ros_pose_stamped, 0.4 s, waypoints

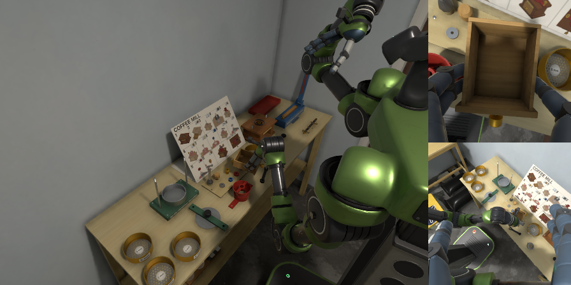R 278 -209 1456, 52 44 -74, 70 -71 8, 126, tips 0 -75 146, 12 74 147, -12 74 147. L 474 -207 926, 47 -3 -88, 11 -99 9, 82, tips 0 50 145, 12 -49 147, -12 -50 147. Base. Camera 127 660 1765, 42 -66 -62, -84 -54 -1
right_pose: {position: {x: 0.2784, y: -0.2093, z: 1.4563}, orientation: {x: -0.856, y: -0.368, z: -0.348, w: 0.105}}
right_gripper: {position: 0.1261}
right_thumb: {thumb_x: 0.0000, thumb_y: -0.0748, thumb_z: 0.1456}
right_index: {index_x: 0.0115, index_y: 0.0736, index_z: 0.1467}
right_middle: {middle_x: -0.0115, middle_y: 0.0736, middle_z: 0.1467}
left_pose: {position: {x: 0.4738, y: -0.2072, z: 0.9264}, orientation: {x: 0.968, y: 0.065, z: 0.239, w: 0.030}}
left_gripper: {position: 0.0822}
left_thumb: {thumb_x: 0.0000, thumb_y: 0.0498, thumb_z: 0.1450}
left_index: {index_x: 0.0115, index_y: -0.0495, index_z: 0.1465}
left_middle: {middle_x: -0.0115, middle_y: -0.0495, middle_z: 0.1465}
base: {forward: 0.0000, left: 0.0000, turn_left: 0.000}

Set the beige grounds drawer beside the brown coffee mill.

right_pose: {position: {x: 0.2783, y: -0.2082, z: 1.4565}, orientation: {x: -0.855, y: -0.369, z: -0.349, w: 0.105}}
left_pose: {position: {x: 0.4716, y: -0.2314, z: 0.9201}, orientation: {x: 0.968, y: 0.067, z: 0.241, w: 0.036}}
left_gripper: {position: 0.0671}
left_thumb: {thumb_x: 0.0000, thumb_y: 0.0292, thumb_z: 0.1440}
left_index: {index_x: 0.0115, index_y: -0.0320, index_z: 0.1455}
left_middle: {middle_x: -0.0115, middle_y: -0.0320, middle_z: 0.1455}
